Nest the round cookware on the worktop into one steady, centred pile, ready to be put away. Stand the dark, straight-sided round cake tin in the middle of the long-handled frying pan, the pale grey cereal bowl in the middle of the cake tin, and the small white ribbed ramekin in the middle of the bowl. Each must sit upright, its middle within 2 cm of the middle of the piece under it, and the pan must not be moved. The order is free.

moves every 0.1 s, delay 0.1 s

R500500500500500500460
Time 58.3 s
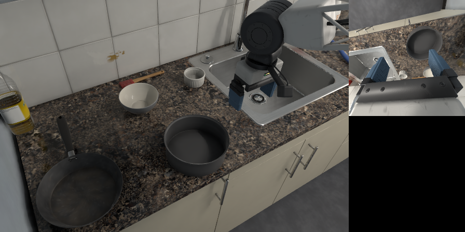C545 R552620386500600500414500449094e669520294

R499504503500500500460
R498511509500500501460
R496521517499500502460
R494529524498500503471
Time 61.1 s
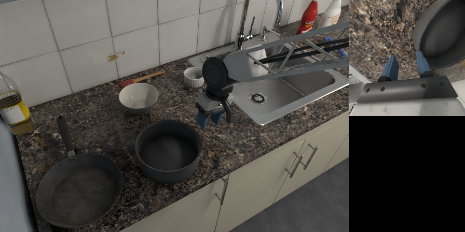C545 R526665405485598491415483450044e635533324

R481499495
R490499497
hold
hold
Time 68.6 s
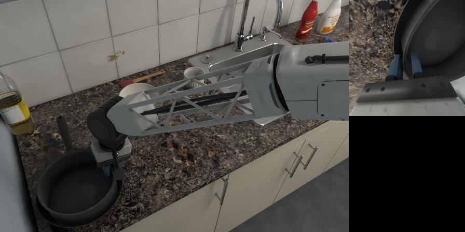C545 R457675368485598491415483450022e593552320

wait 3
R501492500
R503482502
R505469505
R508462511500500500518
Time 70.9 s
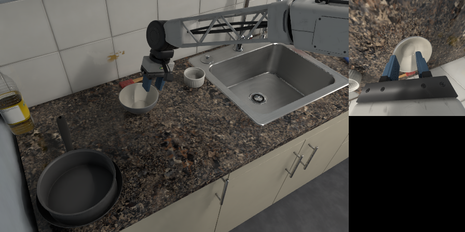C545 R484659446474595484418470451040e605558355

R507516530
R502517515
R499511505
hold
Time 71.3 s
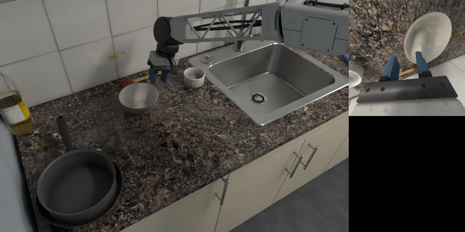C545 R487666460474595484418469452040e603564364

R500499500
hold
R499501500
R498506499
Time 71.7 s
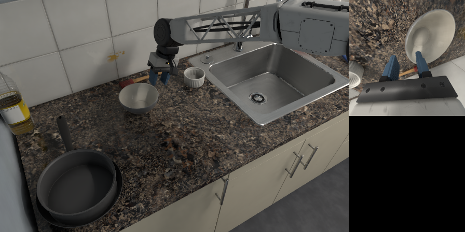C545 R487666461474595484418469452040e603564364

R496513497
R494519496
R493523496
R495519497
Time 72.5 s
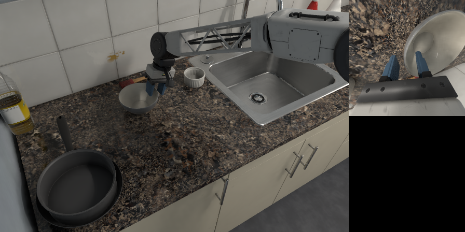C545 R483677458474595484418469451040e599568365

R501501500500500500460
hold
R500501500
hold
hold
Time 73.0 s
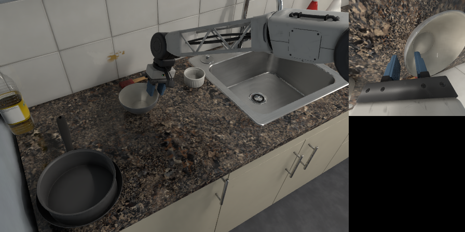C545 R483677458474595484418469451021e599568365

hold
hold
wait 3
R500491500
R499480499
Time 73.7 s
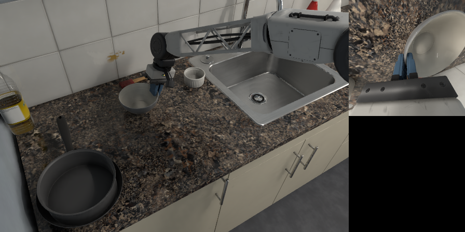C545 R483677458474595484418470451006e599568365

R497464494
R495455487
R491452476
R487460465
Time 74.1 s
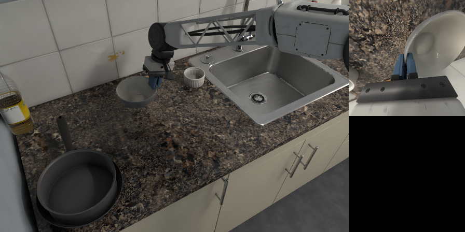C545 R482665456474595485418470451006e601564361

R484471456499500501500
R483478452
R482487448
R481492448
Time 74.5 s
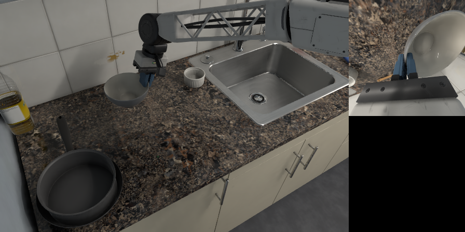C545 R476651438474595484418470452006e603556350

R481496447
R480498447
R481498447
R481499447
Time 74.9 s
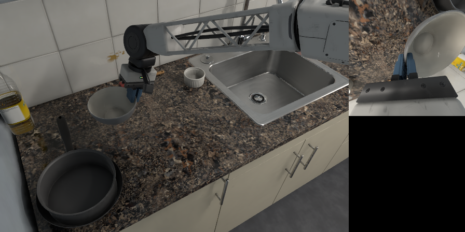C545 R467650412474595484418470452006e603550336

R481498447
R481499446
R480499447e496491478
R481500447
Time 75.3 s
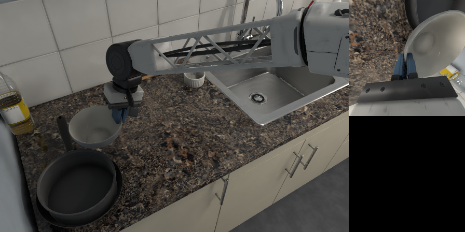C545 R460649389474595485418470452006e601547326

R482499449
R483499453
R487503465
R492505477
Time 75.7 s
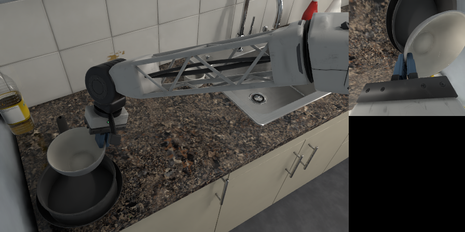C545 R453650370474595484418470452006e600546320

R496504489
hold
R500499500
hold
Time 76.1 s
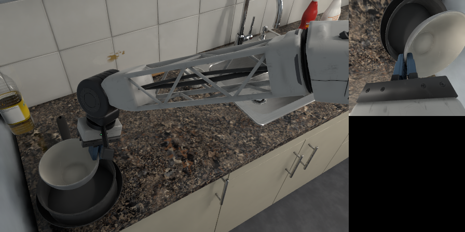C545 R451651364474595484418470452006e599546317

hold
R500499500
R499503500
R499511500
R499521499
R499530499
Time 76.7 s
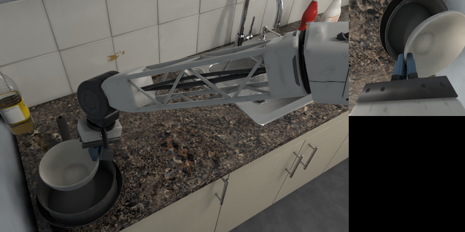C545 R451655364474595484418470452006e597548318

R500534500
R500532500
R500524500
R500516500
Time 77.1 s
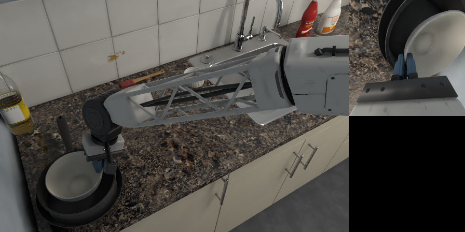C545 R450669364474595484418470452006e593551320

R500509500
R500504500
R500502500500500501510
R500501500500500501509
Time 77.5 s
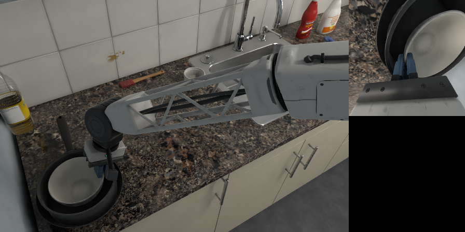C545 R450673364474595484418469452006e592552320

hold
hold
hold
hold
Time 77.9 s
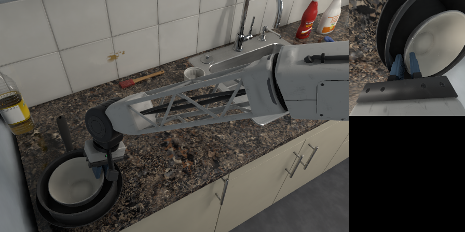C545 R450673364473595484418469452016e592552320

hold
hold
R502492501
R505483503
R510470506
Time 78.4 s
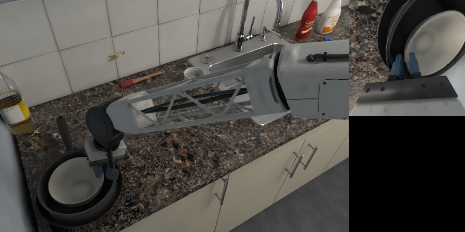C545 R451670364473595484418469452015e593552320

R514464512500500500521
R520467525
R526479537500500499500
R529489543
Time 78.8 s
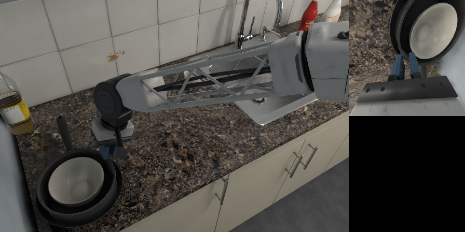C545 R458658372473595484418469452015e600547320

R529497547501500498500
R529502548
R528502548501500497500
R528502548502500497500
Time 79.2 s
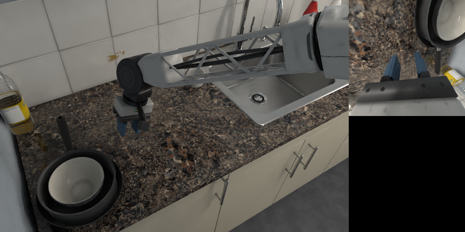C545 R472656395476596485417472451036e607545329

R529503548502500497500
R529502548502500497500
R529502548502500497500
R529501548502500496500
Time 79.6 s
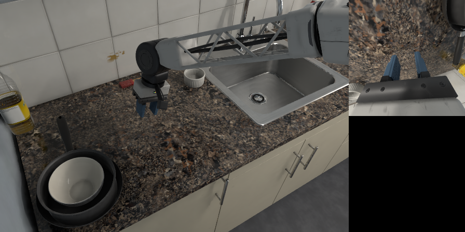C545 R484657416480597488416477450036e610547337

R529501548502500496500
R529502548503500497500
R529503548503500497500
R529502548502501496500
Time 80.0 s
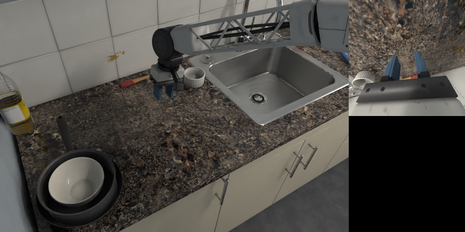C545 R495658434484598491416482450036e612548343

R529502548502501496500
R529502547502500496500
R529503548502500497500
R529502548502500497500
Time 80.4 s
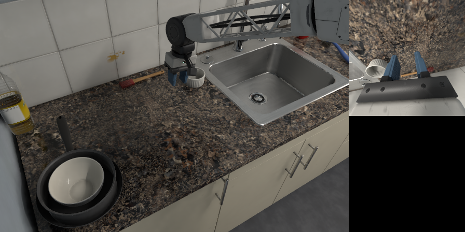C545 R508659458490599494414488450036e614552355

R529502548502500497500
R528503548502500497500
R529502548502500497500
R529503547
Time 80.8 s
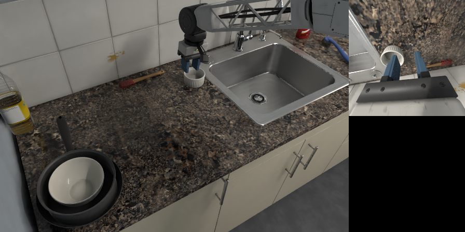C545 R520660478494600496414493449036e616557366

R528506546501500499500
R524516542501500499500
R519524534
R512526521
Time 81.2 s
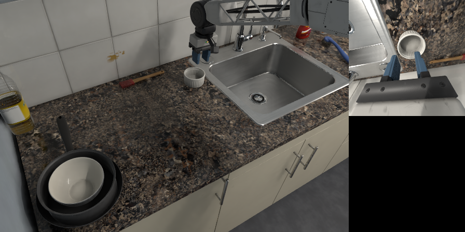C545 R531666496495600497414494449036e618564377

R505520509
R501512502
hold
hold
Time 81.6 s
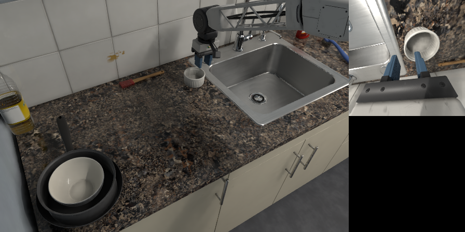C545 R532672499495600497414494449036e617567379

R500500500
R500501500
R501506499
R501513498
R501521498
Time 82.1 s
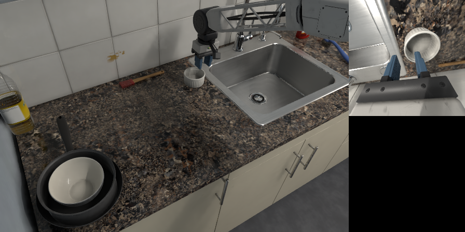C545 R532674498495600497414494449036e617567379

R500524498
R500521499
R500514499
R500507500
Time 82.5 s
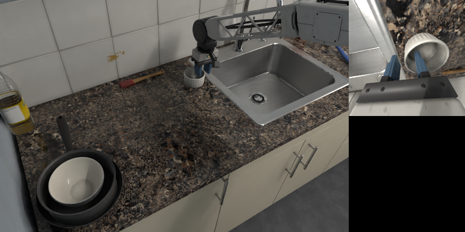C545 R532683498495600497414494449036e616570381

hold
hold
R500499500500500500464
R500500500
hold
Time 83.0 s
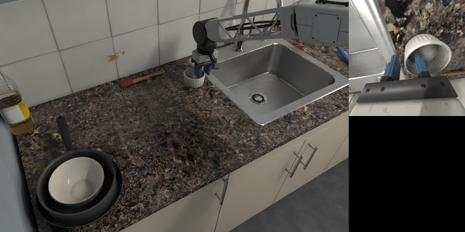C545 R532683498495600497414494449033e616570381

hold
hold
hold
hold
hold
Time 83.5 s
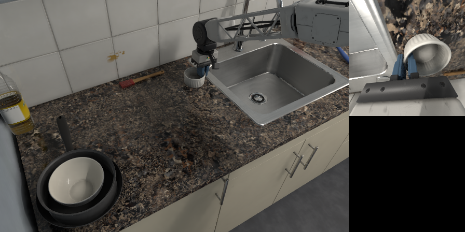C545 R532683498495600497414495449009e616570381

R500492500
R499482499
R497467496
R494459490
R487457481
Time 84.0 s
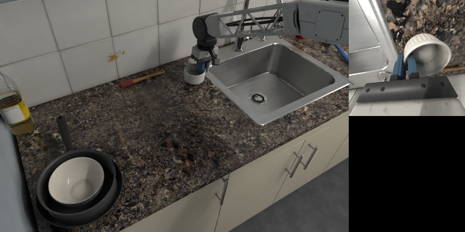C545 R532676497495600497414495449009e617567379

R481462473
R476469465
R474477460
R472485457
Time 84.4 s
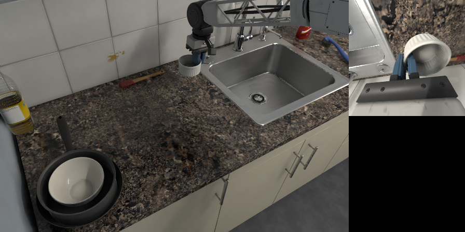C545 R523659484495600498414495449009e616558367

R471491456
R470496455
R471498455
R471499455
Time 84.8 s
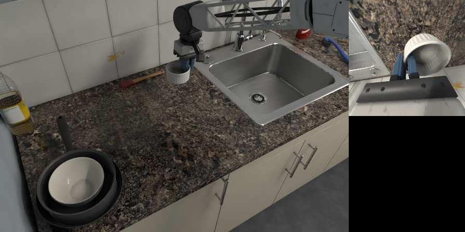C545 R512656467496600498414495449009e614554359

R470499455
R470499455
R471498455
R470499455
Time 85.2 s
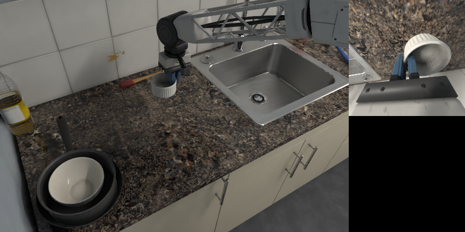C545 R498655445495600498414495449009e610551347

R470500456
R470499456
R471499455
R470499455
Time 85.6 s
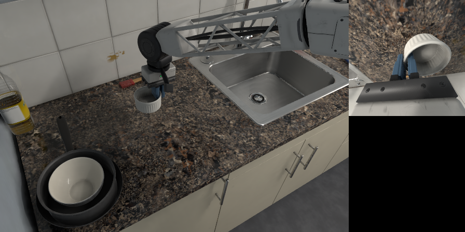C545 R486656425496600497414495449009e606550339

R470500455
R471500455
R471499455
R470499455
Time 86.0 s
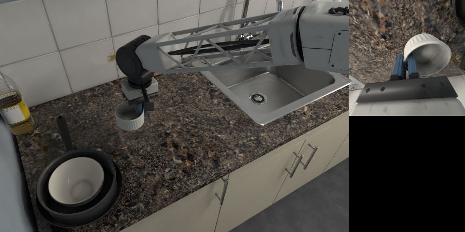C545 R474656406496600498414495449009e601550331

R470500455
R471499455
R471499456
R470499456e484500485
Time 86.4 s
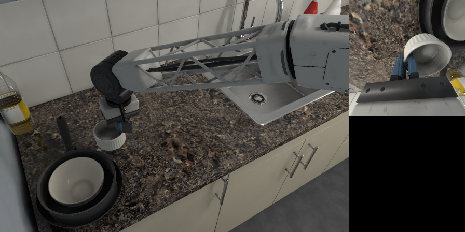C545 R461655386496600498414495449009e595551324

R470500455
R472501457
R475501461
R481503471
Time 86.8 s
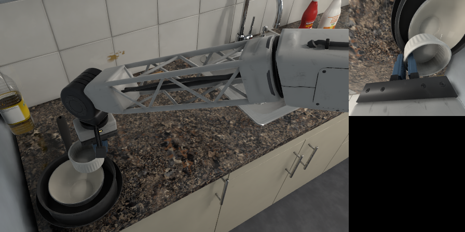C545 R449656367496600497414495449009e589552317

R487505481
R494504492
hold
R500499500
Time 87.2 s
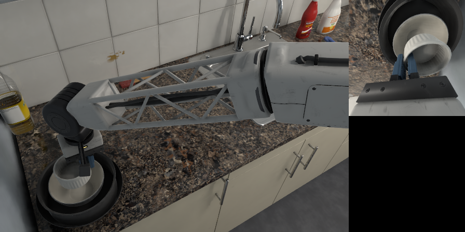C545 R445657360495600497414495449009e586554315

hold
R500501500
R500506500
R500513500
R500522501
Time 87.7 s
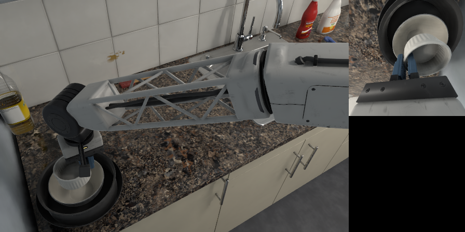C545 R445659360495600497414495449009e586554316

R500528501
R500528500
R500522499
R500515500
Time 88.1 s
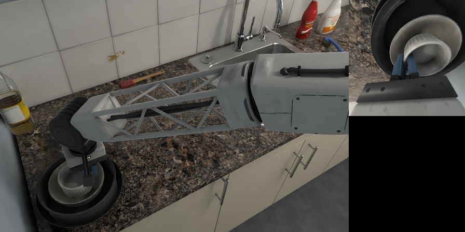C545 R445671361496600497414495449009e582558317

R500510500
R500505500
R500503500500500500510
R500501500500500500508
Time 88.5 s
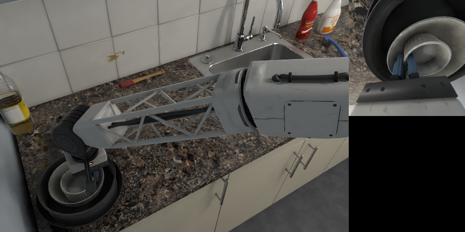C545 R445675361495600497414495449009e581558317

hold
hold
hold
hold
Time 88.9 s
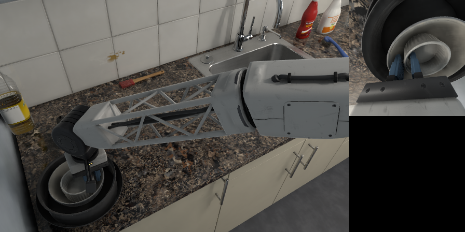C545 R444675361495600497414495449017e581558317

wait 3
R500494500
R501487500
R501477501
R502470501500500500540
